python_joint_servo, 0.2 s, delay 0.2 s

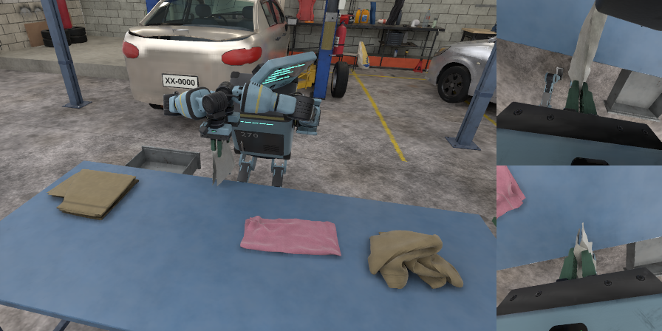R joints 144 20 -85 76 -74 106 61, 557 -95 1020, -1 0 -100, -1 -100 0, 10. L joints 150 -3 -84 80 116 -99 85, 428 -92 1020, -1 1 -100, 0 -100 -1, 4. Torso joints 289. Base. Camera 1558 229 1588, -84 -17 -51, -21 98 2
right.servo_j([2.517, 0.341, -1.476, 1.335, -1.288, 1.847, 1.059])
right.gripper.move(0.010)
left.servo_j([2.624, -0.049, -1.474, 1.389, 2.018, -1.721, 1.490])
left.gripper.move(0.004)
torso.move(0.289)
base.move(0.000, 0.000, 0.000)

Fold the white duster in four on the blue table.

right.gripper.move(0.006)
left.gripper.move(0.006)
